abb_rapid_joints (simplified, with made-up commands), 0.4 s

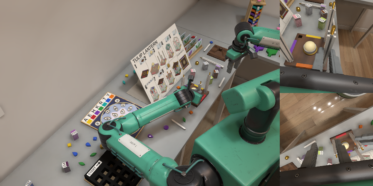R joints 132 80 -113 127 -73 101 -133, 403 -389 263, -1 0 -100, 0 100 0, 41. L joints 73 8 -92 103 -138 36 36, 482 -261 113, 21 -83 -51, -97 -25 0, 13. Torso joints 588. Base. Camera -142 580 1176, 55 -41 -73, -60 -80 -1
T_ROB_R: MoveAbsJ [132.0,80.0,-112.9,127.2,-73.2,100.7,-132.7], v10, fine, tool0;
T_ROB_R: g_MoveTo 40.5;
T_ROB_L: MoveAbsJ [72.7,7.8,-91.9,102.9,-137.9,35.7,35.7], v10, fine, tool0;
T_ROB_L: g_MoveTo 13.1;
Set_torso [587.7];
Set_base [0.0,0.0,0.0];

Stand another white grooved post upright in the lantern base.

T_ROB_L: MoveAbsJ [71.4,7.8,-92.1,102.6,-138.9,35.3,35.5], v30, fine, tool0;
T_ROB_L: g_MoveTo 0.1;
Set_base [0.0,-0.2,0.0];
